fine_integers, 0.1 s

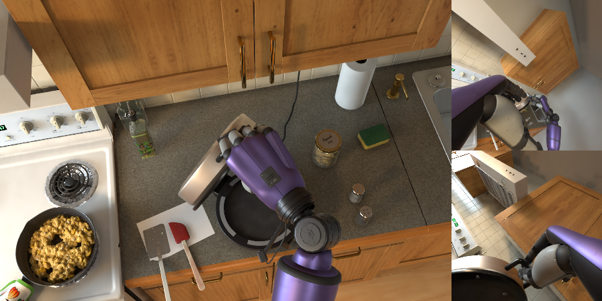R 963 -606 444, 78 20 -59, 46 44 77, 0, tips 27 69 217, 29 95 217, 12 78 109, -18 75 98, -39 73 89. L 582 14 671, -24 -96 -17, -97 23 4, 168, tips 26 18 216, 37 -182 218, 7 -183 219, -22 -184 213, -49 -181 180. Camera 359 -567 1533, 48 -2 -88, -16 -98 -7
96279,-60601,44390,11208,20415,8151,0,2735,6890,21689,2892,9537,21744,1156,7833,10925,-1784,7523,9780,-3855,7289,8922,58221,1438,67104,11598,-14229,9330,16800,2623,1848,21620,3687,-18234,21832,698,-18292,21926,-2192,-18399,21274,-4912,-18074,18003

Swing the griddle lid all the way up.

99862,-56991,45706,11153,20141,8217,0,2812,8565,21130,3072,8479,21381,1143,7775,10991,-1820,7594,9705,-3763,7275,8942,58175,1442,67114,11581,-14251,9321,16800,2623,1848,21620,3687,-18234,21832,698,-18292,21926,-2192,-18399,21274,-4912,-18074,18003
